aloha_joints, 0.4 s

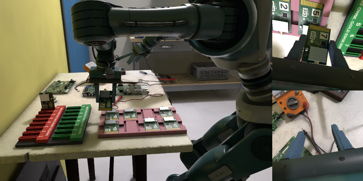R joints 59 54 -70 118 -150 79 74, 532 -242 841, 68 -12 -72, -19 -98 -2, 58. L joints 94 48 -110 113 82 -70 5, 430 188 791, 10 -4 -99, 88 48 7, 49. Torso joints 300. Base. Camera -43 876 1116, 42 -84 -33, -90 -44 -2
[1.640, 0.839, -1.913, 1.971, 1.423, -1.213, 0.086, 0.44, 1.029, 0.939, -1.213, 2.053, -2.612, 1.376, 1.299, 0.53, 0.300, 0.000, 0.000, 0.000]

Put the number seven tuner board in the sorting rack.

[1.584, 1.001, -1.864, 1.883, 1.473, -0.914, -0.181, 0.35, 1.029, 0.938, -1.214, 2.053, -2.612, 1.377, 1.299, 0.53, 0.300, 0.000, 0.000, 0.000]
